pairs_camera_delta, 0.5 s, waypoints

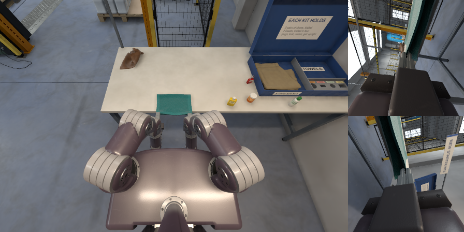R 111 -5 984, 1 -88 47, 0 -47 -88, 3. L -114 -14 990, 1 -89 46, 0 46 89, 3. Base. Head 0 62. Camera 1683, 0 -47 -88

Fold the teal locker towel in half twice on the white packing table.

R: position x=+0 y=-12 z=-15 grip=-2 | L: position x=+0 y=-11 z=-16 rotation rx=+0.1 ry=+0.0 rz=+0.0 grip=-3 | base forward=+0 left=+0 turn_left=+0.0
